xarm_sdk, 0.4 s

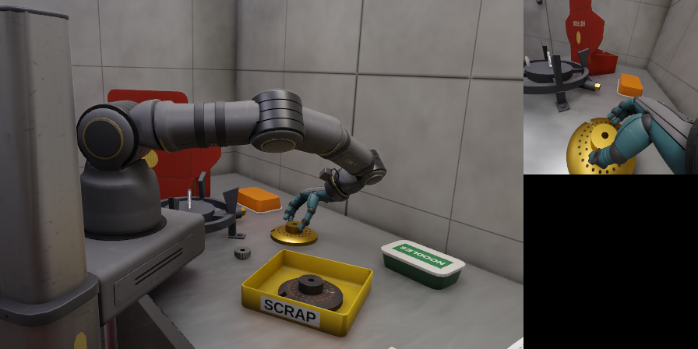R 416 -202 38, -39 40 -83, 71 70 0, 55, tips 12 5 105, 18 73 105, 3 73 106. Base. Camera -499 -486 386, 90 37 -24, 38 -92 3
arm.set_servo_cartesian([416.0, -202.4, 38.2, -179.9, -34.1, 134.5])
arm.set_gripper_position(585)
arm.move_thumb(12.3, 4.8, 104.8)
arm.move_index(17.8, 73.2, 105.1)
arm.move_middle(2.8, 72.5, 105.6)
base.move(0.0, 0.0, 0.0)

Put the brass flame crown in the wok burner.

arm.set_servo_cartesian([414.6, -203.8, 37.4, -179.9, -34.2, 114.6])
arm.set_gripper_position(580)
arm.move_thumb(12.3, 5.8, 104.8)
arm.move_index(17.7, 73.4, 105.0)
arm.move_middle(2.9, 72.8, 105.7)
base.move(-0.1, 0.1, 0.0)
